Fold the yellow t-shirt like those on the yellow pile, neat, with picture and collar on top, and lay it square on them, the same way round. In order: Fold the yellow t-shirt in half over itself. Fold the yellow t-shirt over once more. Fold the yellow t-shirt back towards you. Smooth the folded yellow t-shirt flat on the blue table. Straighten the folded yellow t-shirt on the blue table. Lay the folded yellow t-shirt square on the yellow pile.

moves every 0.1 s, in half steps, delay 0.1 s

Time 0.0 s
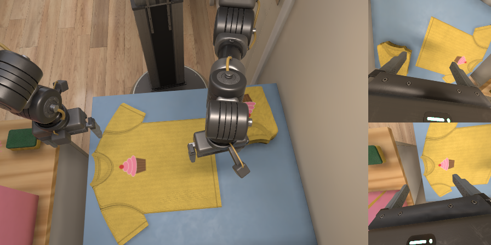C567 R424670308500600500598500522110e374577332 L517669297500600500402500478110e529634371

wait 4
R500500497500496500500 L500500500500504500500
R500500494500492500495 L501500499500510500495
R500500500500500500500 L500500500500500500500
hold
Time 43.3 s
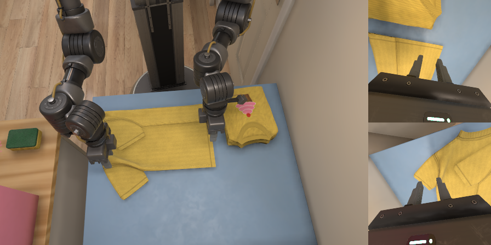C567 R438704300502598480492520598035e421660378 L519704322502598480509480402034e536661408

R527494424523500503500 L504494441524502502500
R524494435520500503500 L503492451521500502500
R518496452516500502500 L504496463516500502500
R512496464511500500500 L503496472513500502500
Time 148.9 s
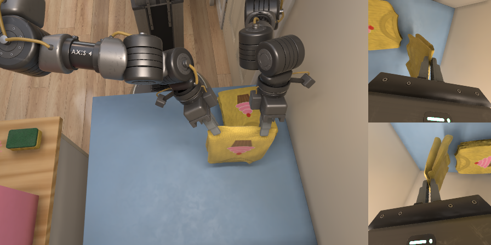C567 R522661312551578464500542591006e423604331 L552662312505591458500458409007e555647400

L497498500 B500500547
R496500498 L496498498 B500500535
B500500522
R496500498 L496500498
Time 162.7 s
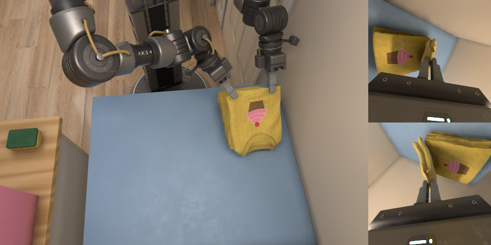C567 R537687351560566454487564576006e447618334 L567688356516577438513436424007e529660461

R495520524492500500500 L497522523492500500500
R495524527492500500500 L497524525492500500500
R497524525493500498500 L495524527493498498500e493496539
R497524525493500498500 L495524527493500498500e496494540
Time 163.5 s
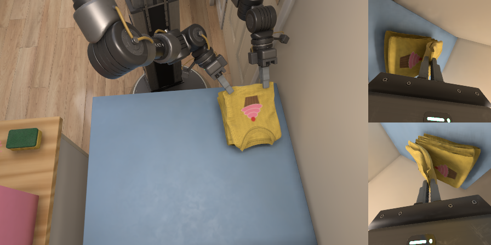C567 R536696360561560448489571569006e462618341 L565697365517570431512429431007e525658474

R497528523493500498500e512530536 L497528523493500498500
R498530521493500498500e483562546 L497528520492500500500
R495530521492500500500e469576552 L497530520490500498500
R493530518490500498500e473570556 L495530518490500498500
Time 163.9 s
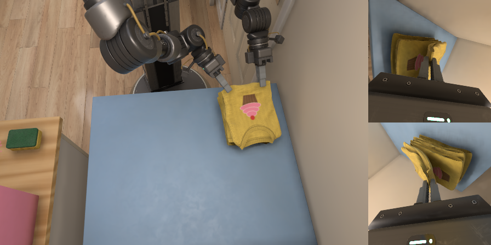C567 R535702365561557445489575565006e462628351 L564703369518566427511425435007e524656481

R495528515490500498500e482556553 L495530518492500497500
R497530517490500498500e486548552 L498530516492500497500
R498530516490500498500e488542551 L498530516492500500500
R497528514492500497500e490534545 L497528514492500500500
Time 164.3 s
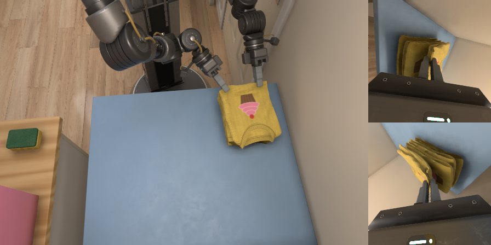C567 R534708368562553442489579560006e459638361 L564709373519561423510421440007e524656485

R497524511493500498500e491526539 L497524511
R497520508496500498500e492520530 L497518508496500498500
R498514504496500498500e491516522 L500512506496500498500
L500510503
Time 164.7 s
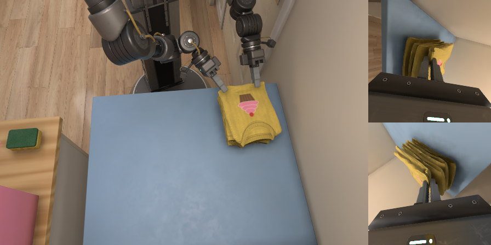C567 R534712370562550440490581557006e458642367 L563713375519558421510419443007e524655485

R500502503
L500500500
hold
hold
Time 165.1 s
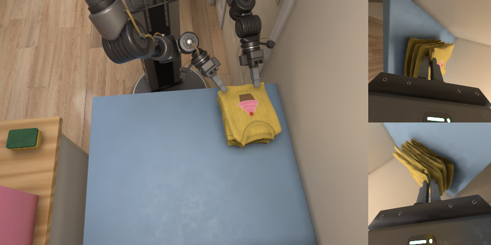C567 R534713370563549439491582556006e458643369 L563714375519557420510418444007e524655486

hold
R499500501 L500500503
R498500504e491508505 L498500504
R500502506e488510508 L500500506
R498502504e487510510 L500500506
R500500506e490508510 L498500507
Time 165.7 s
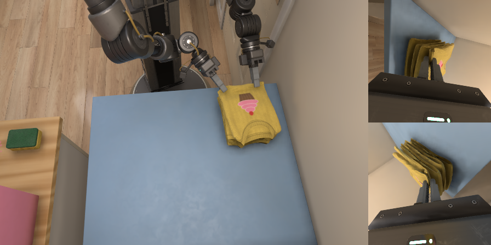C567 R534714371562549439490582557006e456644370 L563714376519557420510418444007e524655486

R498500507e490508510
L498500504
hold
hold
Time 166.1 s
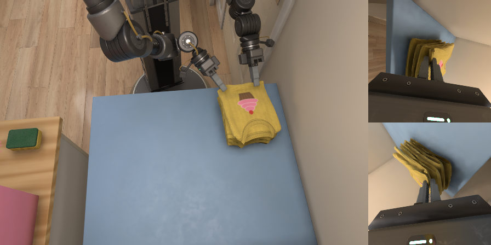C567 R534714372562549439490582556006e455645371 L563714377519557420509418444007e524655487

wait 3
L500500500
R499500501500500500512 L500500500500500500511
hold
hold
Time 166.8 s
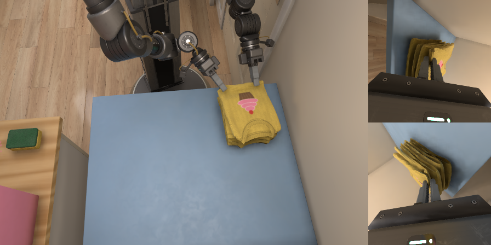C567 R533714372563549439491582556006e455646371 L563714377519557420510418444015e524655487

R500500500 L500500500
hold
hold
R500500500
R500498503 L498498504
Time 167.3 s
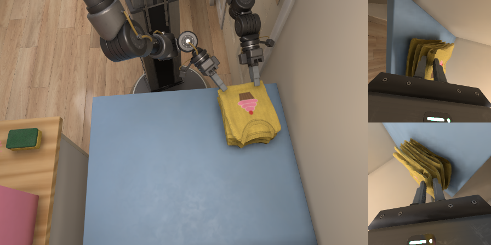C567 R533714372562549439491582556018e455646371 L563714377519557420510418444018e524655487

R498496510e494506508 L498496510
R497494517e491510514 L497494517
R494494522e493512518 L495492521
R495492524e495510518 L495492524
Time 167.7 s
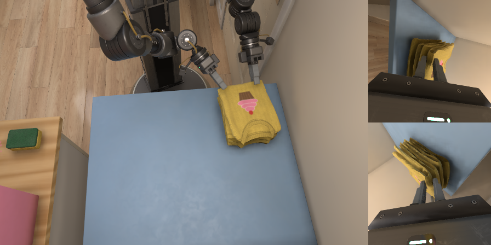C567 R533713374563549439490582557018e454647373 L563714379519557420509418444018e524654489

R495492524e497508520 L495492524
R498492524e497508520 L497492523
R497492523500500500500e497508520 L495494524
R497494520e494510520 L497494520
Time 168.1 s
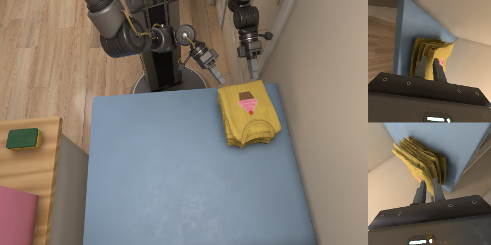C567 R532711379563549439490582557018e453649378 L562712384519557420510418444018e522652494

R497496514e493508515 L497496514
R498498507 L498498507
hold
hold
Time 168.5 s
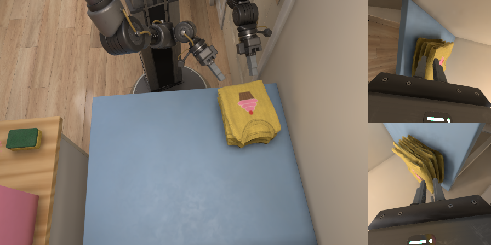C567 R532711381562549439490582557018e453650380 L561711386519557420510418444018e522651496

hold
R496492501 L499492501
R491484503500500500503e490502496 L494484503501500501503
R489476503503500500500e483506497 L490476504503500500500
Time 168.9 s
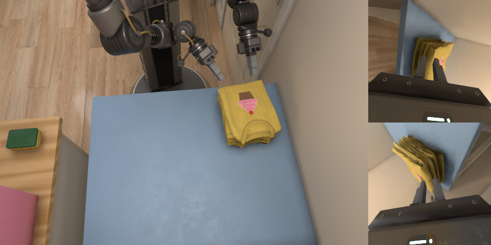C567 R531709381563549440490582557018e452650379 L561710386519557420510418443019e521651496

R484472504503500500507e473510501 L487472504503500500507
R479464504504500502500e456518506 L483464505503500500500
R476460504506500500507e436526520 L480458505504500502507
R474456502506500500500e429528524 L479454504506500500500
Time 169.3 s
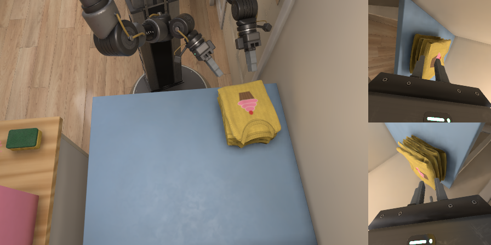C567 R528703382562552442489580559032e444653380 L558703387518559422510420441033e518649499

R473454501506500500510e434524527 L479456504507500502509
R475454499506500500500e443520527 L479458501507500502500
R475456499507500502512e446516530 L480456500510500502513
R476456501508500500500e450514531 L480456500510500502500
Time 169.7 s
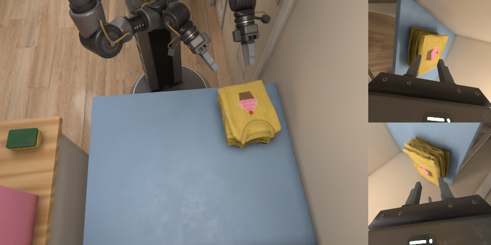C567 R523695383562555444489577563049e435656384 L554696388518563424511422438049e515648499

R476458501508500500510e455512532 L480456502510500502510
R477462499508502500500e464510532 L482462501510500502500e485496495
R479466498508502500505e471506530 L483466500510500502505e497500497
R484474498507500502500e478506524 L487474498507500502500e504502499
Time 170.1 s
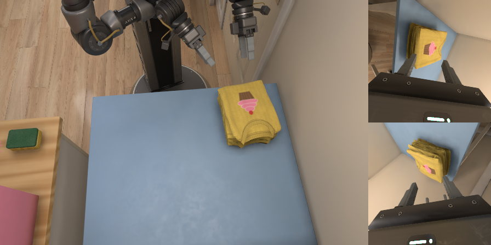C567 R518687383561558447489573567069e426659390 L551688388517568429511427433070e509646498

R490480498504500502500e485504519 L492482500504500502500e500502497
R496490498503500500500e493502513 Le500500497
hold
L500500500
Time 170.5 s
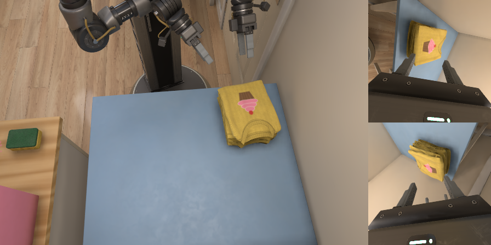C567 R517684382561561449488571570069e422660394 L549684388517570431512429431070e510647498

hold
hold
hold
hold
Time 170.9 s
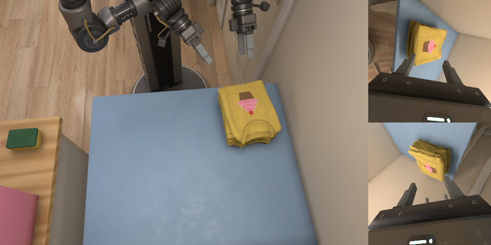C567 R517684382561560449488571570069e422660394 L549684388517570431512429431070e510647498

hold
hold
hold
hold
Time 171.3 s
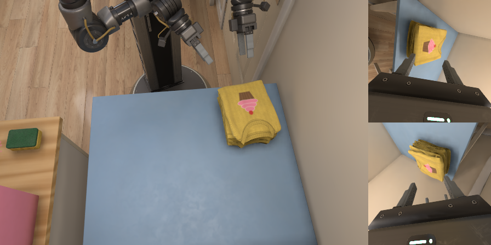C567 R517684382561560449488571570069e422660394 L549684388517570431512429431070e510647498

done
